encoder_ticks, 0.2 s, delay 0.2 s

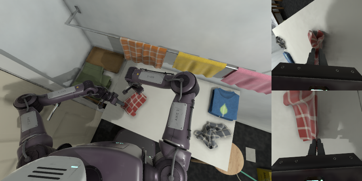R joints 93 18 -120 88 -61 4 24, 483 -76 109, 0 0 -100, 69 72 0, 4. L joints 73 44 -104 103 -44 11 108, 383 30 108, -18 -58 -79, 57 59 -57, 11. Torso joints 822. Base. Camera 192 -157 988, 32 10 -94, 4 -100 -9
3111,2255,686,3053,1353,2092,2324,4,2880,2545,866,3225,1553,2178,3272,11,822,0,0,2048

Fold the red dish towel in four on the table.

3109,2252,685,3045,1354,2094,2321,0,2880,2545,865,3223,1553,2177,3269,6,822,0,0,2048
